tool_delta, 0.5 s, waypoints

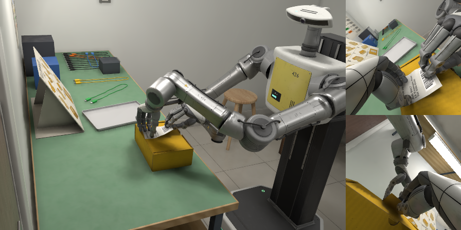R 29 605 1126, -84 50 -21, -47 -87 -18, 0, tips 17 43 134, 25 57 135, 6 55 135, -11 50 131. L -45 618 1097, 0 100 -1, 45 -1 -90, 32, tips 15 -27 134, 25 -74 135, 7 -74 135, -11 -76 131. Base. Camera 1510, 3 44 90, 100 -7 0

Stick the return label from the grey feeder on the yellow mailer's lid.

R500501500504500499500t500499500i500501500m500501500r500501500 L500500505501500500501t500500500m500500501r500501500 B500500500
